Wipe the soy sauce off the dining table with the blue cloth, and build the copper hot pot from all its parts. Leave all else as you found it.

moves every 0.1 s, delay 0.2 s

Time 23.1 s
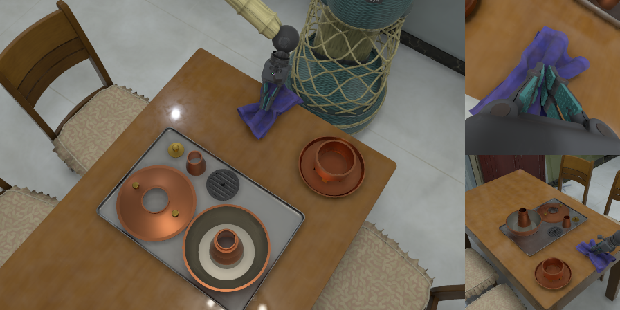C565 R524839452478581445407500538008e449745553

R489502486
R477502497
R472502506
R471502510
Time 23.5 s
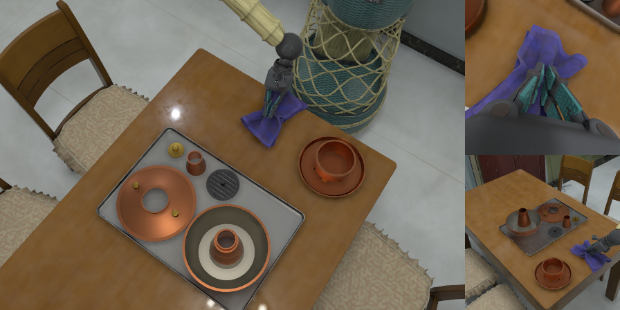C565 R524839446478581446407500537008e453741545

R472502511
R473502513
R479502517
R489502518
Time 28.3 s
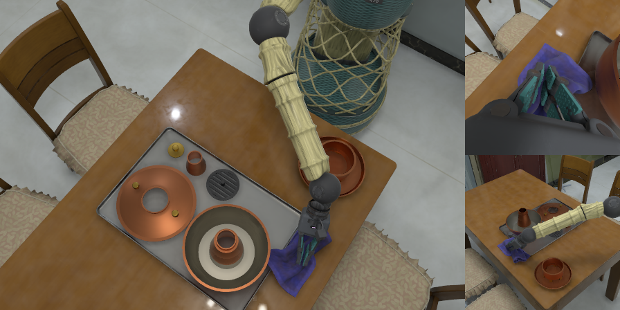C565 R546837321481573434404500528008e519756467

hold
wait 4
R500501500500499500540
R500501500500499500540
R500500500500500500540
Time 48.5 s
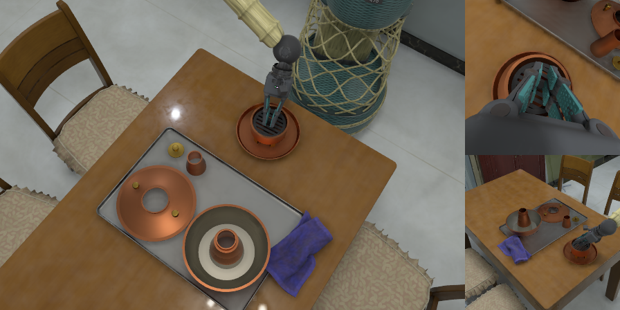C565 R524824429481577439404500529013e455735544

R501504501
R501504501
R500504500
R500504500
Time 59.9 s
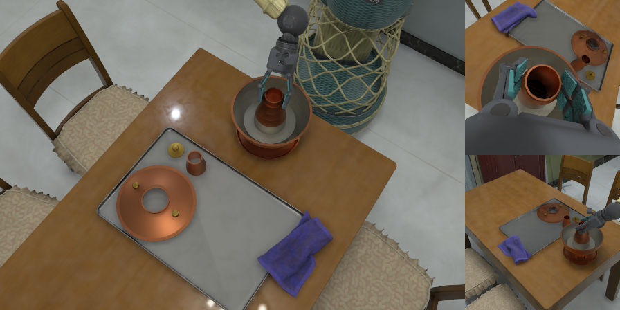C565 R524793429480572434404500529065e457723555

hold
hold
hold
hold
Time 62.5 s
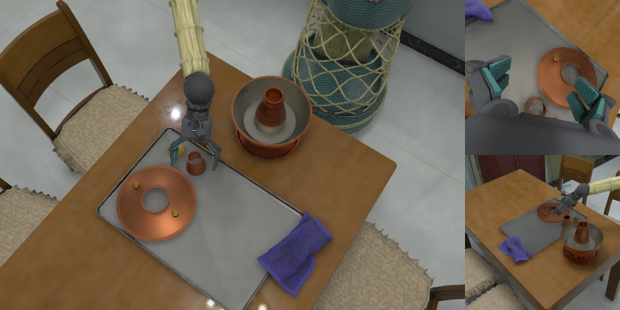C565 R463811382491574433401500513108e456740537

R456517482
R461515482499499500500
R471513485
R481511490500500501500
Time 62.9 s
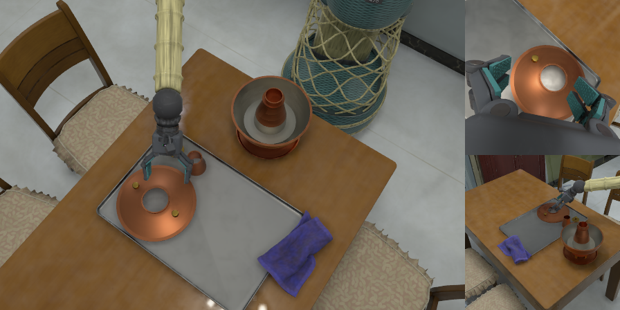C565 R443819374494575434400500508108e456750530

R491505495500500501500
R498501499
hold
hold
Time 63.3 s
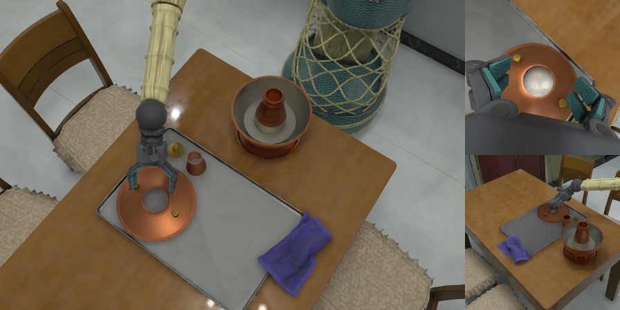C565 R433824369495575434400500507108e458757524

R501506496
R501513492
R500520488
R499523488
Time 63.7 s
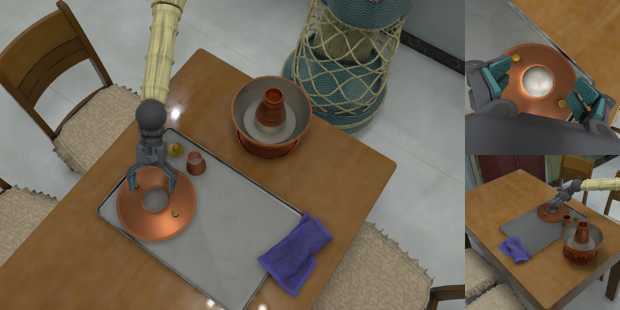C565 R433824369495574433400500507108e458757523

R500520491
R501514494
R501507497
R500503499
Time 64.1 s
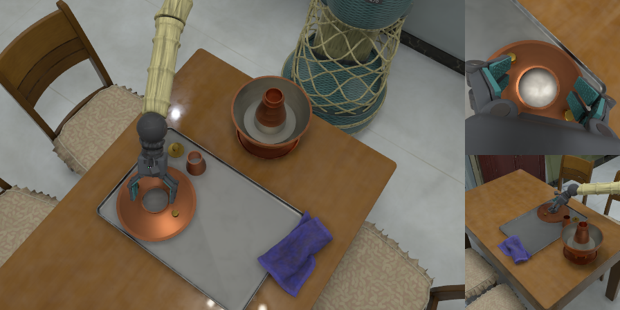C565 R433834364495575434400500507108e460763517

hold
hold
R501499500500500500460
R501499500500500500460
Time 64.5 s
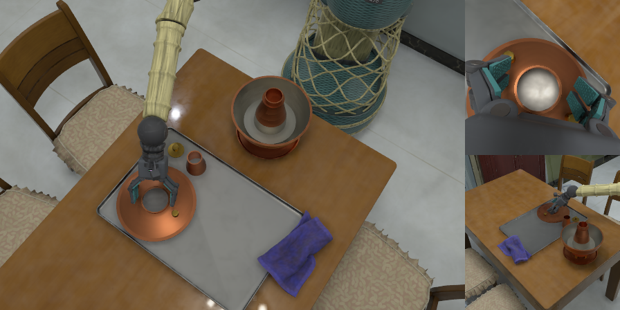C565 R433836363495574433400500507108e461764516

R501499500500500500460
R501499501500500500460
R501500500500500500490
R501500500500500500490
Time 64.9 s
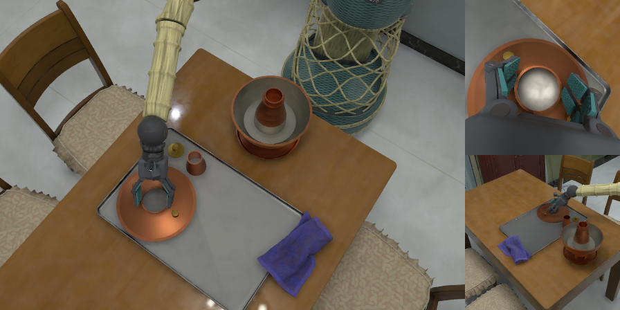C565 R433836363495574433400500507087e461764516

R501500500500500500490
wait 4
R501491498
R502480495
R506464490
R511454488500501501500
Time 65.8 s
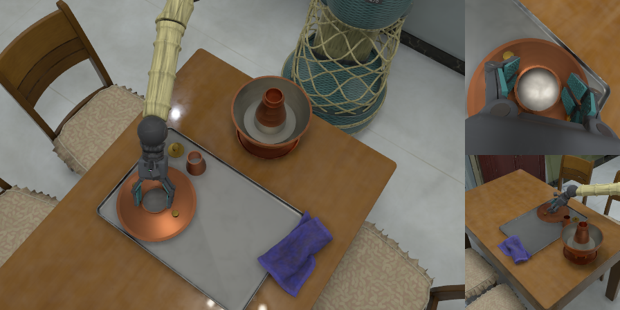C565 R433834362495574433400500507087e461764516

R519450491500502501500
R525452497500502500500
R531455506500502500500
R534458514500502500500
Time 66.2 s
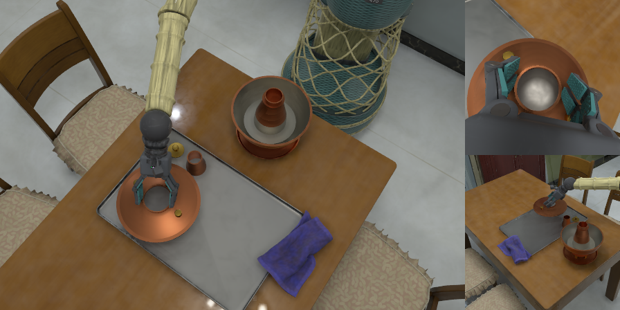C565 R439816358493574434400499509087e464756514

R536461520500502500500
R537463524500503499500
R537467526500503499500
R537468528500502500500
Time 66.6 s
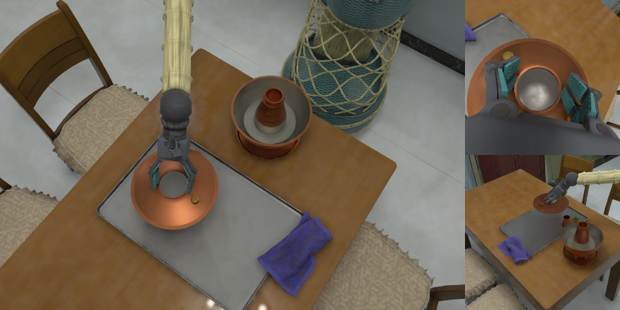C565 R453799365491574433401499513087e464741521

R538470530501502500500
R538471531501503500500
R538473532501503500500
R538475532501502499500
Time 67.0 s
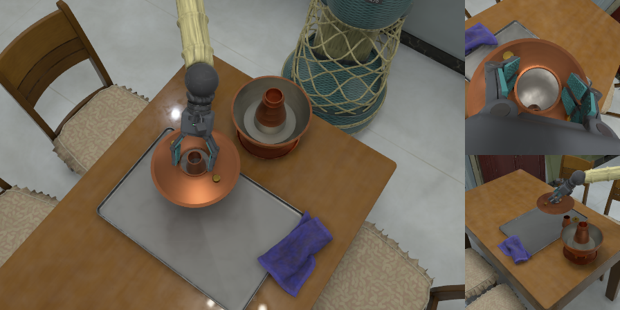C565 R469786377488574434402499518087e463729533

R539477533500502499500
R539479534500503500500
R540482535501503500500
R541484536501502500500
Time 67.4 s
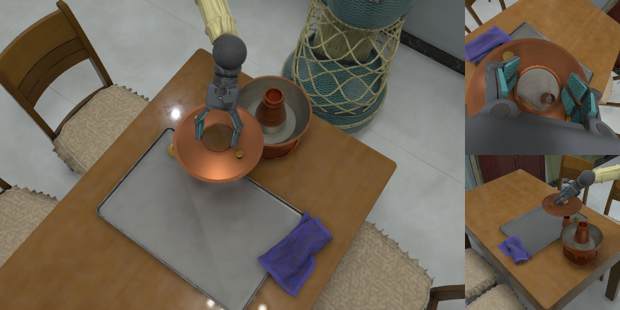C565 R485776391485574434402500522087e462720543

R540487537501502500500
R540491537500502499500
R541497538500502499500
R540501538501502500500
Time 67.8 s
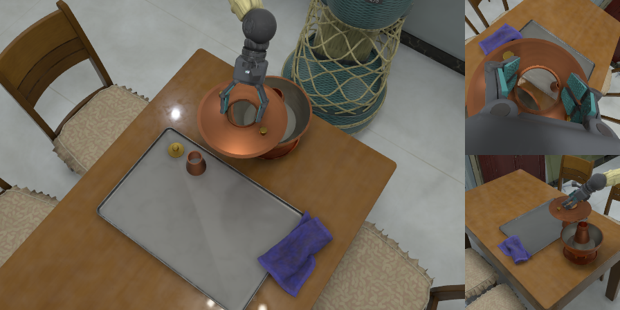C565 R502769407482574435403499526087e463713553

R538506535
R534511531501501500500
R524513523
R515512515
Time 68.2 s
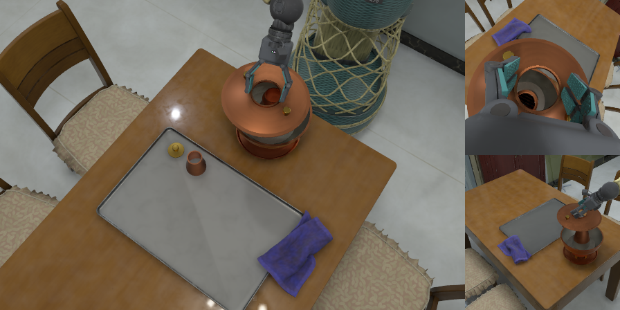C565 R518771422480574435404499529087e464709559

R508508507
hold
hold
hold
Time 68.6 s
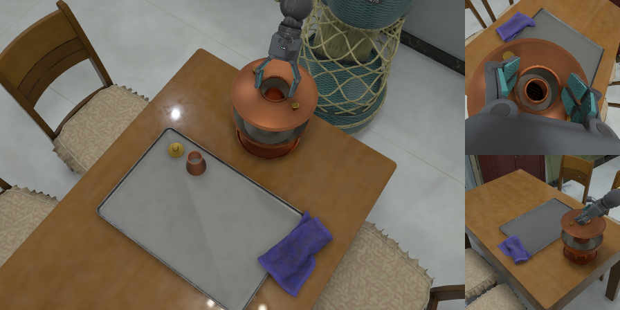C565 R524775428480574436404500529087e464709560

R500506501
R500514501
R500522501
R500527501
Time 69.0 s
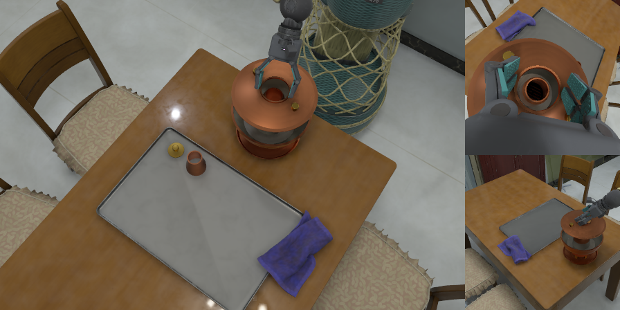C565 R524777428480574436404499529087e464709559

R500531501e494513490
R501533501
R501530500
R501523500
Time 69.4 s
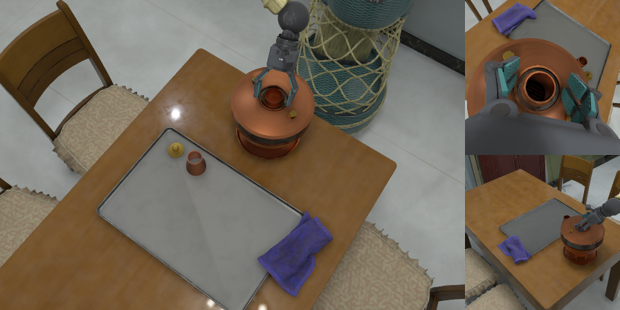C565 R523790428480574436404499529087e462713556

R501515501
R501509501
R501504501
hold
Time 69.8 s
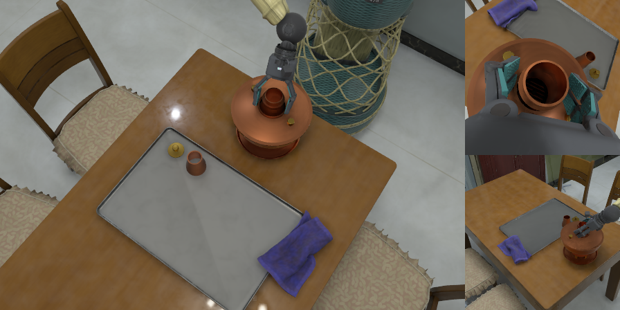C565 R523799428480574436404500529087e461717552

hold
R501499500
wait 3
R500500500500500500517
hold
hold
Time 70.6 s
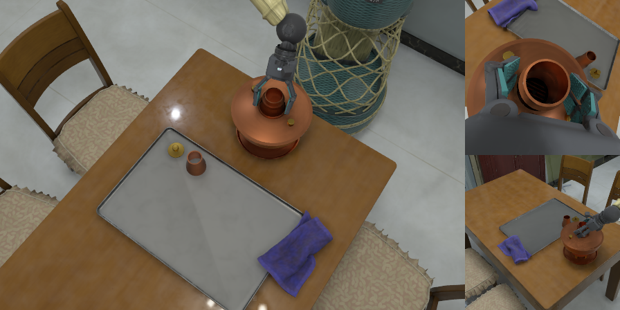C565 R524800428480574436404500529087e461717552

hold
hold
hold
R500493496
R498485491
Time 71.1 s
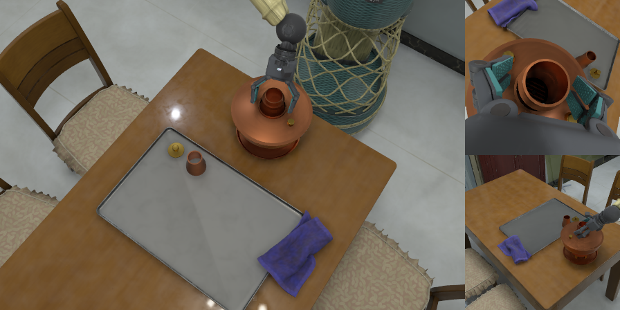C565 R523800428480574436404500529104e461717552

R493479480
R488478469501501500478
R481483463
R474489462500502500500
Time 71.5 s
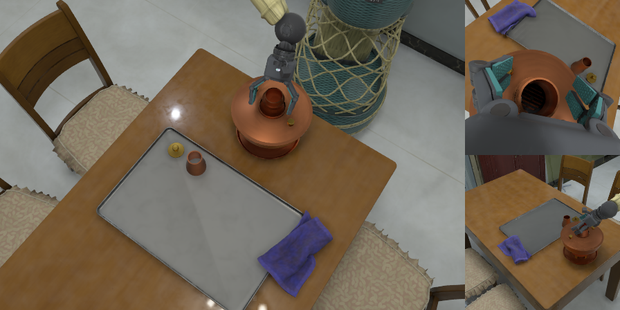C565 R521793422480574436404500529104e463715551

R466497467500502500500
R461505473500502500500
R457514480500502500500
R454520486500502500500
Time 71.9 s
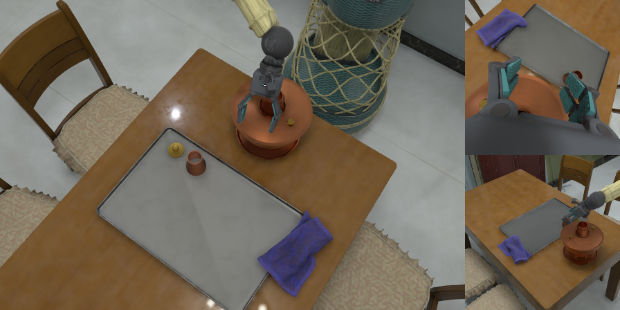C565 R509790406479575438405500532082e466713545

R454525492501502500500
R455527496501502500500
R456530499500502500500
R458530502500502500500
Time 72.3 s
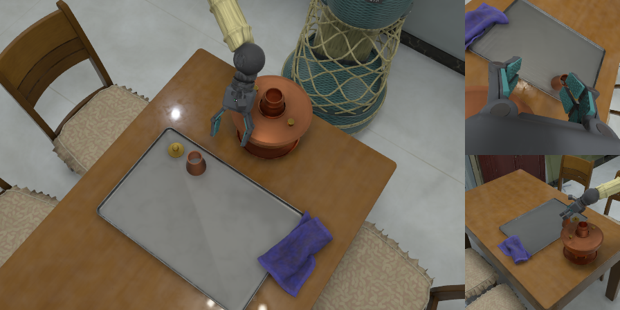C565 R489799401477576439406500535082e462720544

R462530504500502500500
R467528503
R476524503500501500500
R485517501
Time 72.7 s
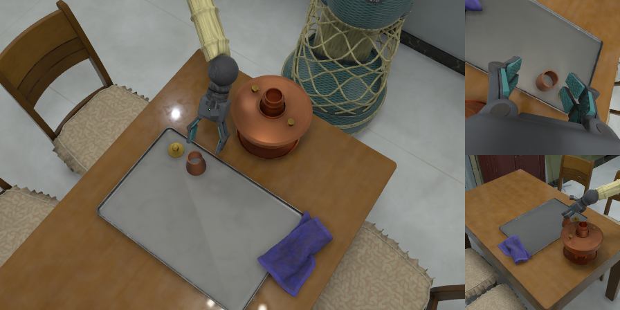C565 R471812401476576440407500537082e457728546

R494508500
R499502500
hold
hold
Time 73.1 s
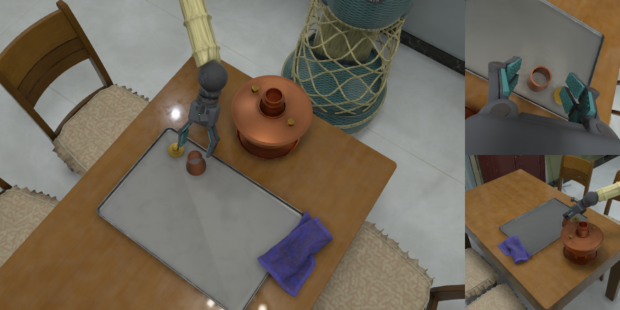C565 R465819402476577440407500537082e455733547

R499505496
R497512493
R496519490
R496522489
R497519491
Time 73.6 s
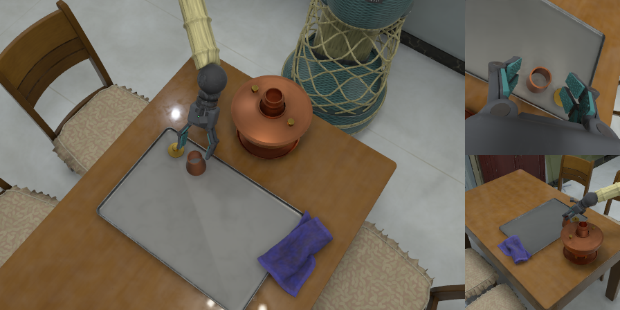C565 R464821400476577440407500538082e456733545

R498514494
R500507497
R500503499500500500460
R501500500500501500460
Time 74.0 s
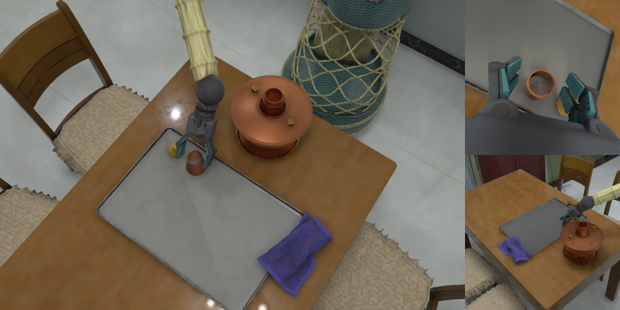C565 R463829396476577440407500537082e457736539

R501499501500503500460
R501499500500502500460
R500500500500501501490
R500499500500500500490
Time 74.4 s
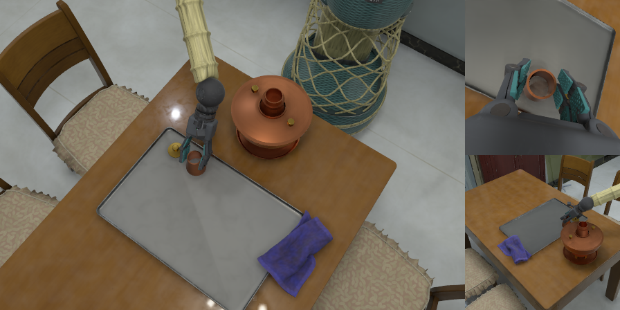C565 R463830396475577441408500539051e457736538

R501500500500500500490
hold
R501499500
hold
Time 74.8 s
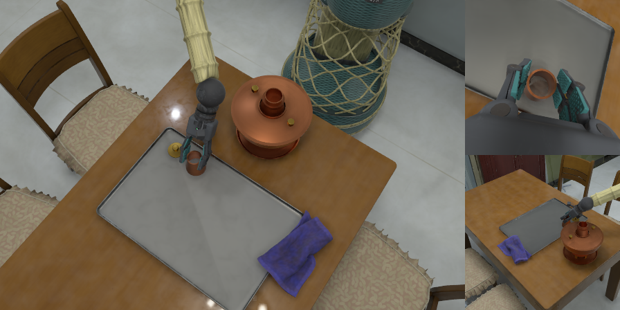C565 R463830396474577441408500540051e457736538

hold
R502490501
R505478502
R512465505e500489511
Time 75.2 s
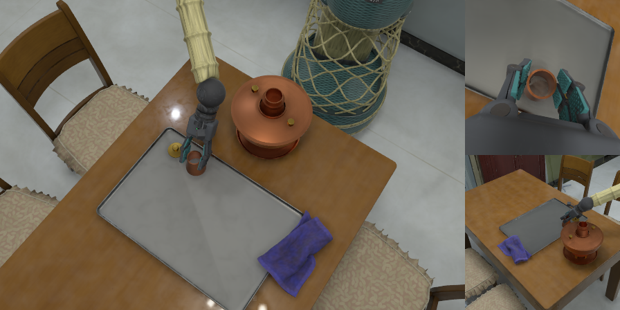C565 R463830396474577441408500540051e457736538

R519457508500501500500
R523452510500502500500
R526451511500503500500
R528451511501503500500
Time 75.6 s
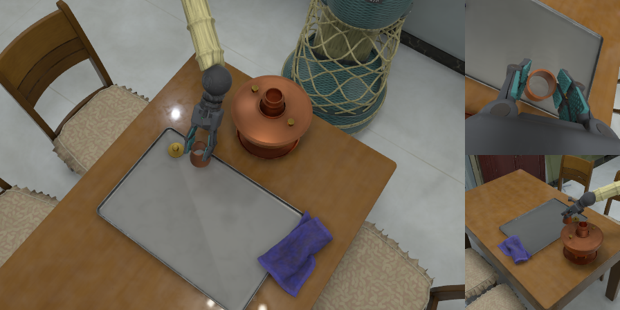C565 R468815399474576441409500541051e457731543

R530452512501503500500
R531453513500503500500
R532455514500504500500
R533457515501504500500
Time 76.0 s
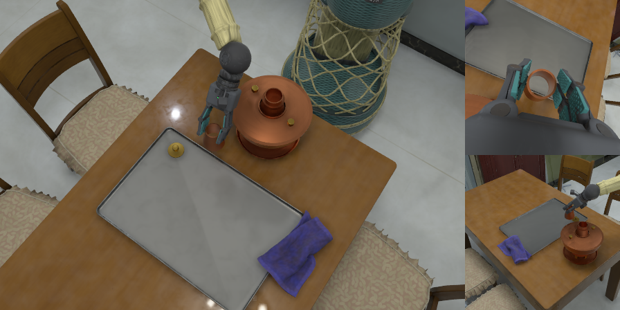C565 R480794404471577442411500545051e460722548

R536458516501503500500
R538460518500503500500
R539463521500503500500
R541470524500503500500
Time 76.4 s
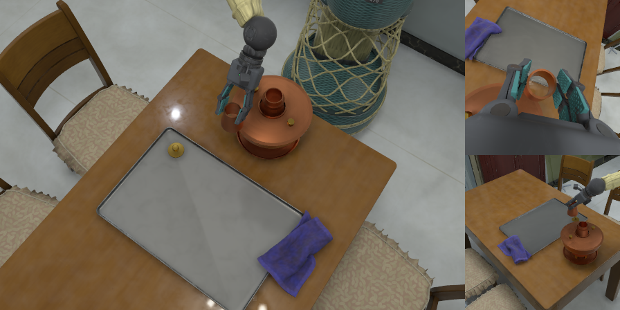C565 R495776410468577444413500549051e465712551

R544479526501503500500
R543491528501502500500e510485503
R539501527500502500500
R528509521
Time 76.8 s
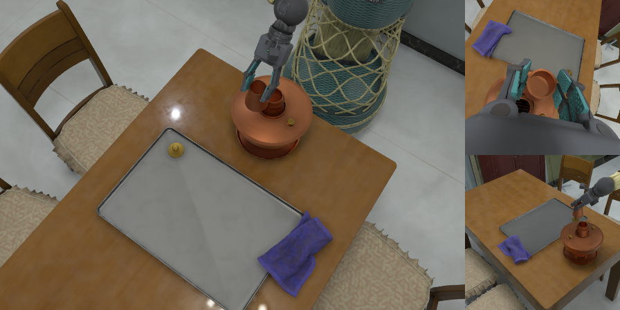C565 R513764421466576445415500553051e470702555

R518512513
R509508506
R503503502
hold
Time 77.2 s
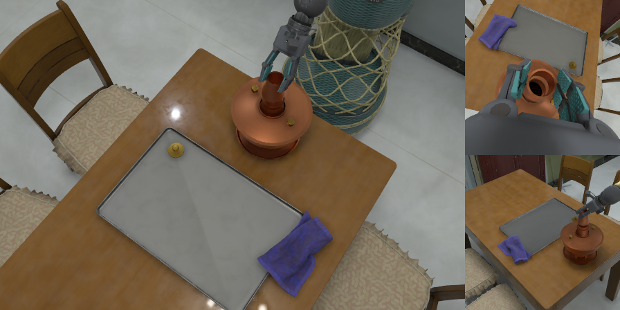C565 R523768429465576446416500554051e473698555

hold
R501500500
R501502500501500500500
R501504500
R501504500
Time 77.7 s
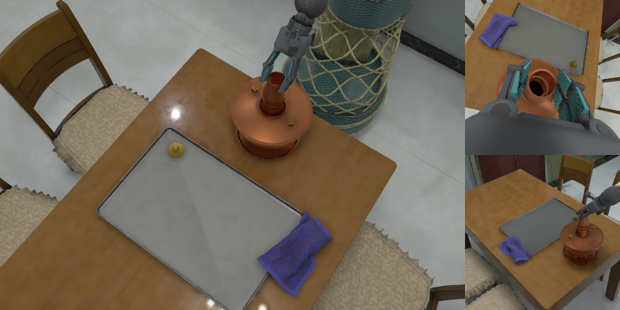C565 R523768429465577446416500554051e473698555

R501504500
R501504500
R501504500
R501505500
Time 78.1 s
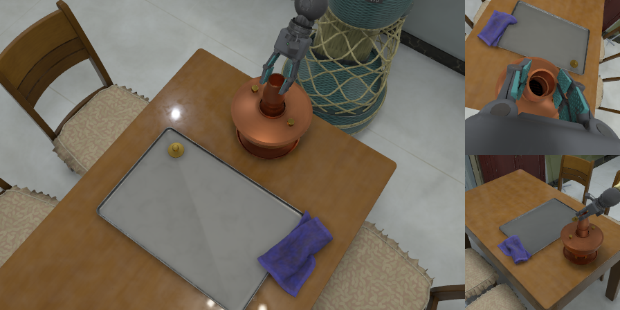C565 R524770429465577446416499554051e473699554

R500505500
R500504500
R501504500
R501505501
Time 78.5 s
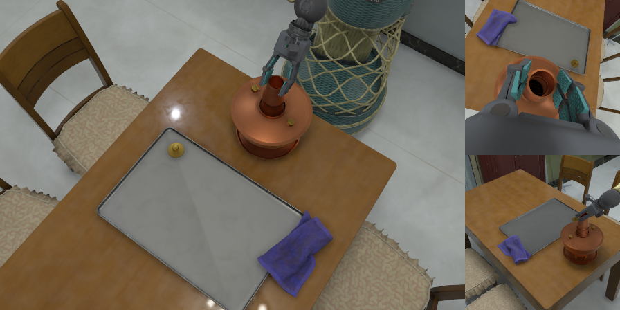C565 R524773429465577446416499554051e473699553

R501505501
R501504500
R501503500
R501503500
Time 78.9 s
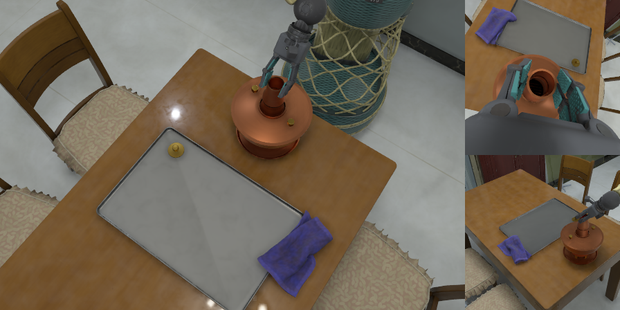C565 R524775429465577446416499554051e472700552

R501499500
R500499500
hold
hold
